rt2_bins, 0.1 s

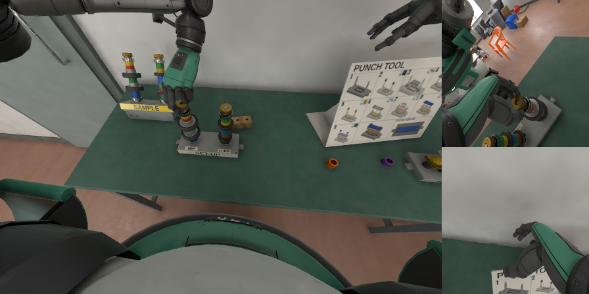R 659 -381 317, 9 50 -86, 99 -17 0, 70, tips 15 4 124, 24 89 125, 6 89 125, -10 40 66, -21 40 59. L 417 169 224, 0 -1 -100, 94 -34 0, 32, tips 15 -23 125, 25 -70 126, 5 -70 126, -10 -43 56, -22 -42 51. Base. Head 8 55. Camera 99 9 525, 52 8 -85, 14 -99 -1

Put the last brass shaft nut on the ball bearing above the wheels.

0 128 128 128 128 128 128 69 128 128 128 128 128 128 128 128 128 128 128 128 128 128 128 128 128 128 128 128 169 161 128 129 128 128 127 128 128 127 128 128 128 128 128 128 128 128 128 128 128 128
